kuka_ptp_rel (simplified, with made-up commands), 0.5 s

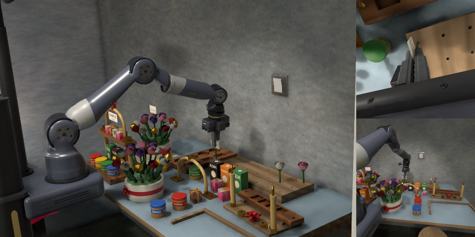R joints 13 65 43 11 72 76, 681 -104 954, 4 17 -98, 100 -5 3, 2. Torso joints 575. Base. Camera -514 -1550 1557, 56 79 -25, 81 -59 -7

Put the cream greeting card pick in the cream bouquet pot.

PTP_REL {A1 0.17, A2 -7.30, A3 -0.48, A4 -0.36, A5 7.63, A6 1.52}
GRIP(2.9)
